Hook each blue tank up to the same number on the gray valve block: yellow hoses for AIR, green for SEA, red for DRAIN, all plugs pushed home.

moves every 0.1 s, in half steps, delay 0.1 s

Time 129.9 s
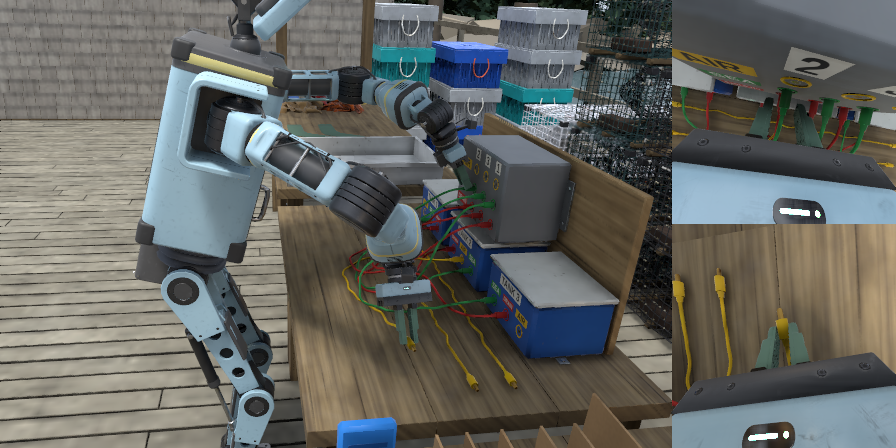C522 R544671506514587453404501473015e513582472 L592621615548587506513500401030e515563669

R492426561502468500500 L421476520500490500500
R492428563502468498500e516466514 L420490524500482500497
R491432565502470498500 L428502527502474502500
R491432569502468500500 L436508530502466502500
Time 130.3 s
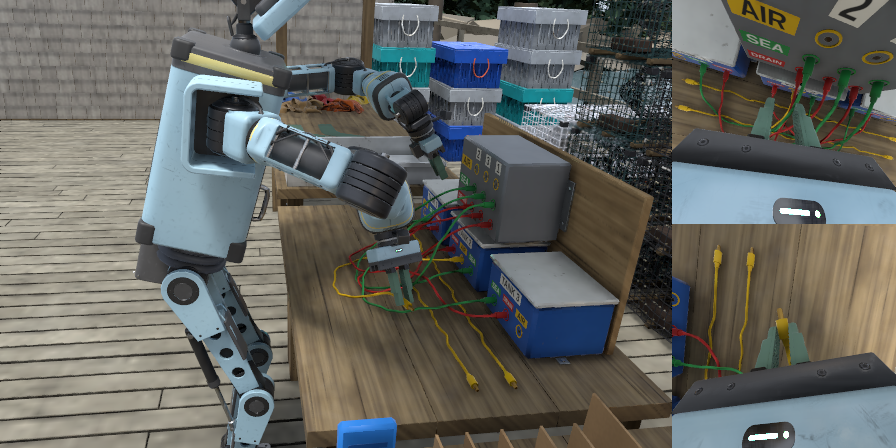C522 R542655519526587459413502451015e516575473 L575617620548587511523499403027e511559680

R491434569502468500500 L443518537500464500500
R493434572502470498500 L448522544500464500500
R494438574502470500500 L455526549500464502500
R498438576502468500500 L461528551500464502500
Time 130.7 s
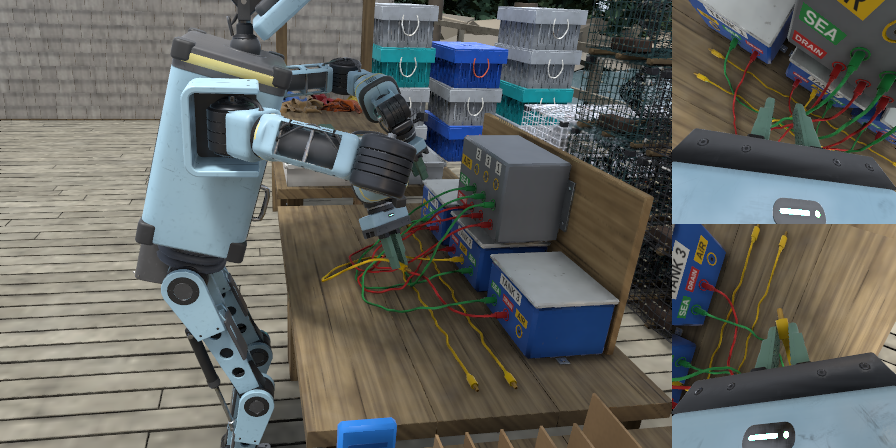C522 R540640535535588467427504432015e521568479 L562620628543587523548500412027e509559685

R502440579502468498500 L467532554502464500500
R504444579502470498500e524462550 L473534555502464500500
R505446583502470498500e523460553 L476536557500464500500
R509448586504468499500 L481536556500464500500
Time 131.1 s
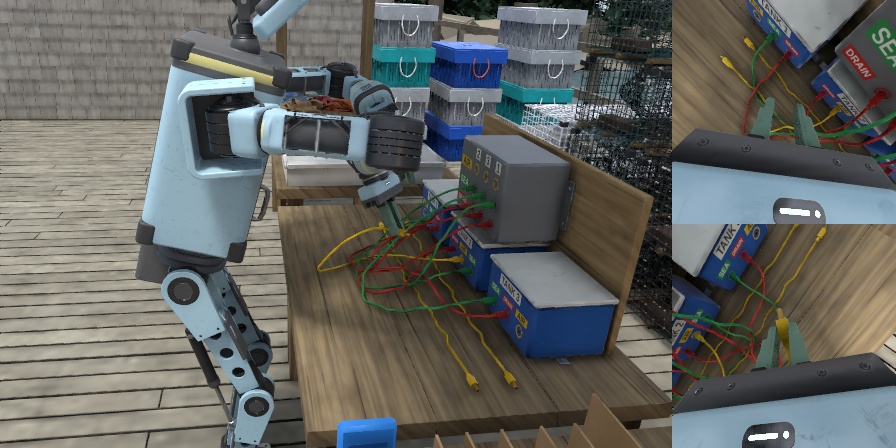C522 R540626552543588478446505416015e526561489 L555627641535587535570500429027e506563690

R513452584502468500500 L481540556500464500500
R519454585502468500500 L485536556500464500500
R521458587504470499500 L486538557500466500500
R524462590504468499500 L486538557502464500500e488514517
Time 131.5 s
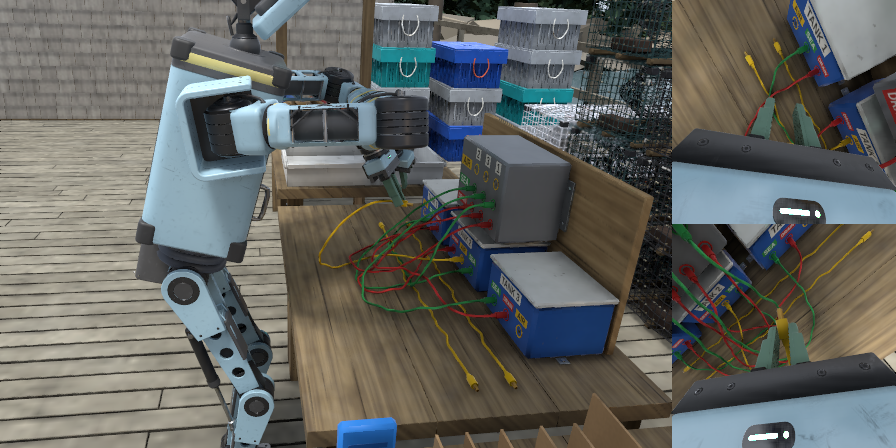C522 R543616572547588490468507405015e530554501 L551636653524587542587500451027e503568695

R528464590502468498500 L488538557502464500500
R531466589502468498500 L491538555500466500500
R537470588502468498500 L489540555500464500500
R543474584502468498500 L489540553500464500500
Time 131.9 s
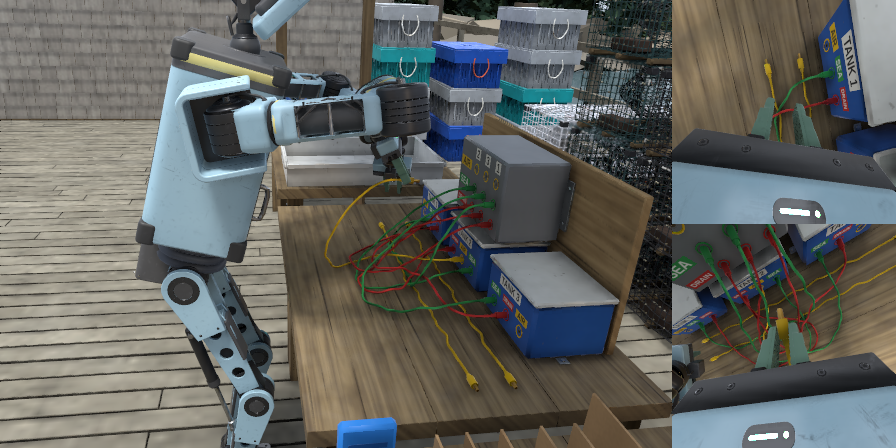C522 R549608592549587504492509401015e532550512 L549645666511587548597500476027e500572699

R554480580504470499500 L491542551500464500500
R563488571504474499500 L491544551500466500500
R576500552502484498500 L490546547500466500500
R586510538 L490550547500466500500
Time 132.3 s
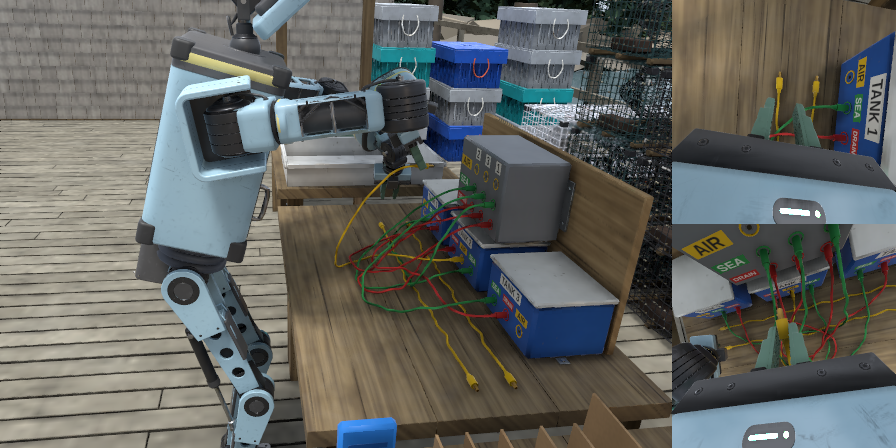C522 R562604608547587515513510401015e533551522 L547654677498587549600500504027e497577701

R589516526 L492560549500478500500
R586516519 L494570548500492500500
R575512514 L495566538
R559510510 L497558524
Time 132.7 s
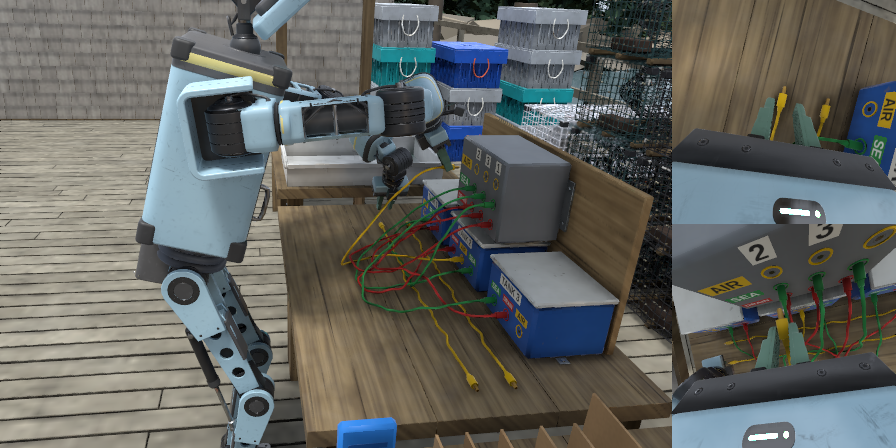C522 R581607614547587516514511402015e533555530 L545668688490587549598501518027e495584702

R540506505 L501540510
R526504501 L500524502
L500510500
R502502498
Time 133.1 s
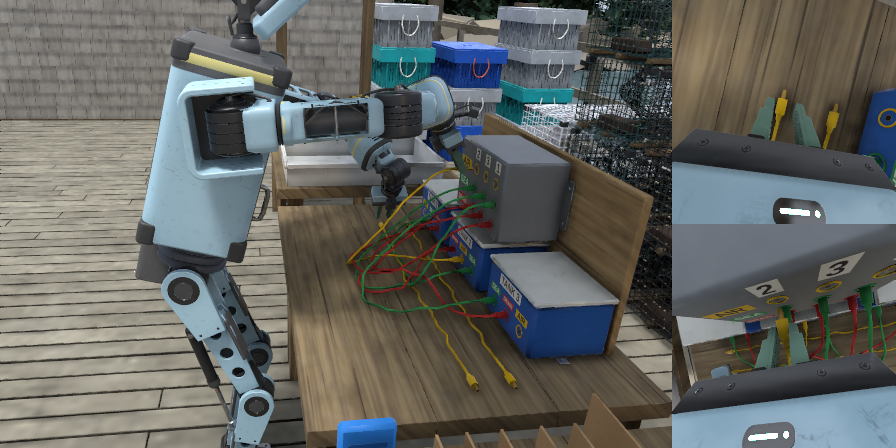C522 R589608616548586516514511402015e533557535 L545676690491587549598501518027e494589701

hold
L500500500
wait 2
R506500501 L500506500
R510500503500502502500 L500514498500502498500
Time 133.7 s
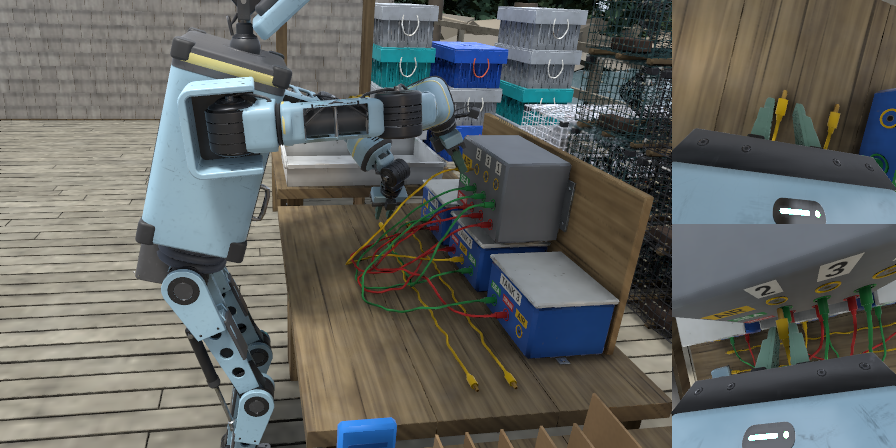C522 R589608616548586516514511402015e533557535 L545676690491587549598500517027e494589701

R512502504 L500522498500504498500
R512500504 L500526498500504500500
R512500504 L500528500
R514500502 L500526500
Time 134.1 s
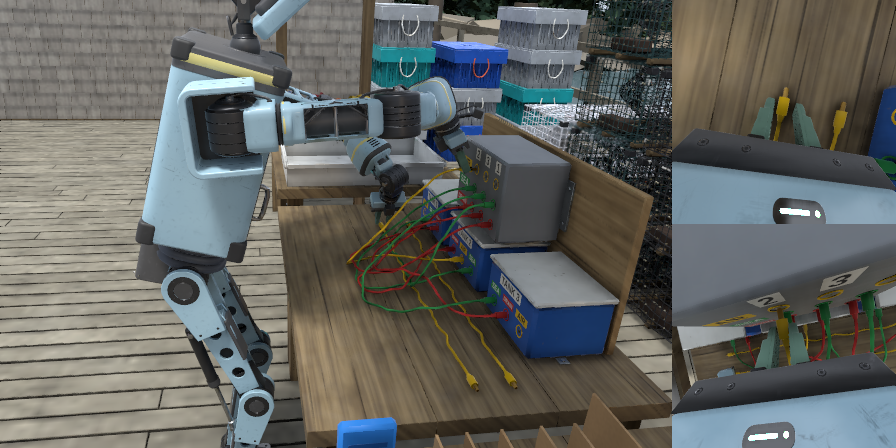C522 R592608616547587516513511401015e532558538 L545681690492587549599500515027e495591699

R514500502 L500518500
R516500502 L500510500
R520500501 L502506500
R522500501 L504504501
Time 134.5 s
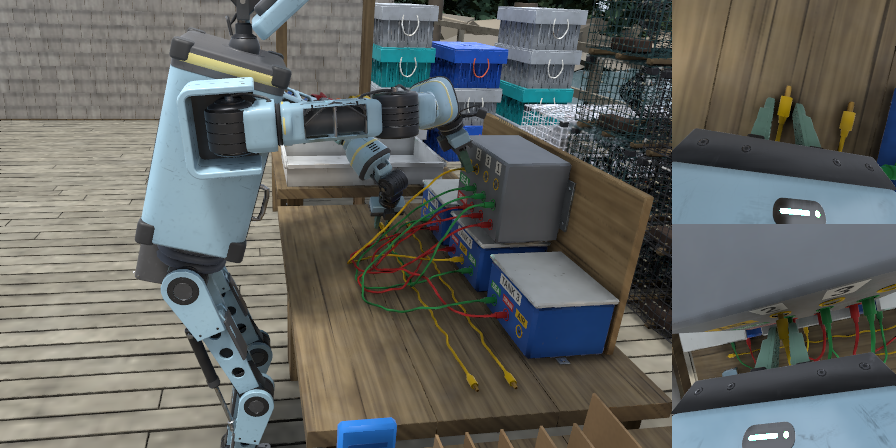C522 R594608617546587516513511401015e532558540 L544685690493587549599500515027e495593697

R528500500 L504504501
R534502500501500496500
R540502501 L506506501
R542500500 L506506501500500500473
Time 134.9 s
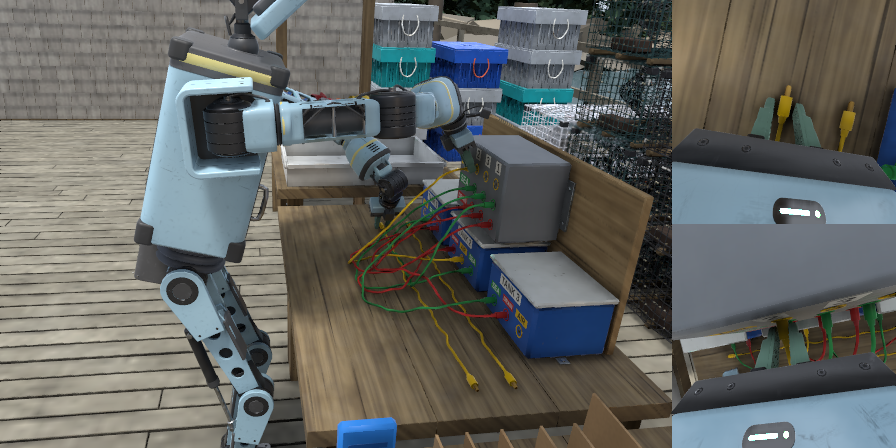C522 R595608617545588515513510401015e532559542 L544685690493587549599500515027e495594697

R544500500
hold
hold
hold
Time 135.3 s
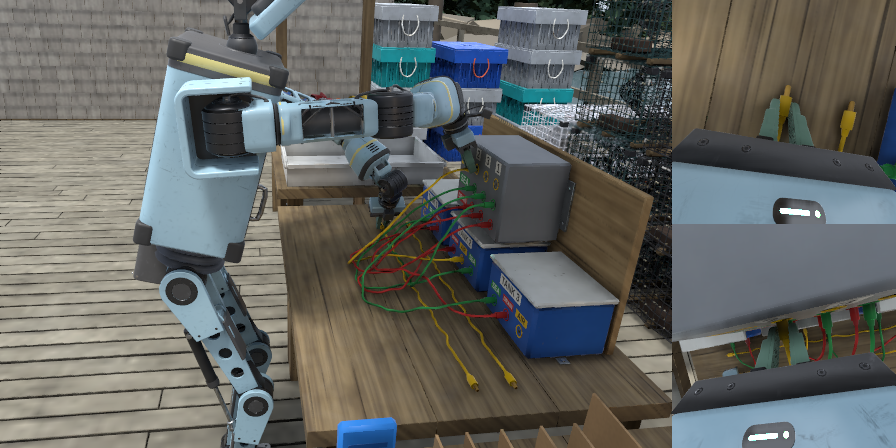C522 R595609617543589515513510401015e531560544 L544685690493587549599499515014e495594697

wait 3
L508508503
L512510504
L512512504
L510512503
